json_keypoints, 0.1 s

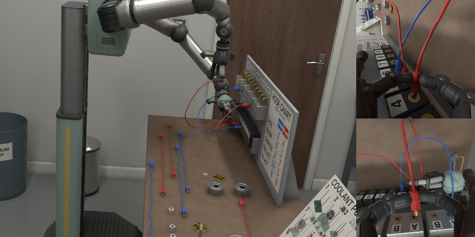R 547 -50 282, 3 6 -100, -3 100 6, 8, tips 0 -14 127, 23 77 145, 0 11 132, -23 78 145. L 620 -18 86, 8 -88 -47, -1 47 -88, 7, tips 0 14 128, 23 -78 145, 0 -10 131, -23 -87 141. Base. Camera 222 -2049 818, 7 94 -34, 99 -4 9
{"right": {"points": [543.0, -56.7, 401.9, 546.9, -63.7, 281.4, 546.2, -36.0, 283.0], "thumb": [0.0, -14.4, 126.6], "index": [23.0, 77.5, 145.5], "middle": [0.0, 11.1, 131.6], "ring": [-23.0, 77.7, 145.2]}, "left": {"points": [609.9, 87.4, 142.7, 619.6, -11.5, 74.1, 619.9, -24.2, 97.7], "thumb": [0.0, 14.2, 128.2], "index": [23.0, -77.9, 144.8], "middle": [0.0, -10.3, 131.0], "ring": [-23.0, -87.0, 141.4]}, "base": [0.0, 0.0, 0.000]}

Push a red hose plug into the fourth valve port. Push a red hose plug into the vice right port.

{"right": {"points": [543.1, -56.8, 402.0, 546.9, -60.0, 281.7, 546.3, -40.0, 282.8], "thumb": [0.0, 0.0, 117.2], "index": [23.0, 77.2, 145.6], "middle": [0.0, -14.4, 111.9], "ring": [-23.0, 78.2, 145.3]}, "left": {"points": [616.8, 85.3, 141.5, 626.6, -15.2, 75.9, 626.8, -24.7, 93.5], "thumb": [0.0, -3.1, 115.6], "index": [23.0, -78.6, 144.9], "middle": [0.0, 15.3, 112.6], "ring": [-23.0, -88.7, 140.2]}, "base": [0.0, 0.1, 0.000]}
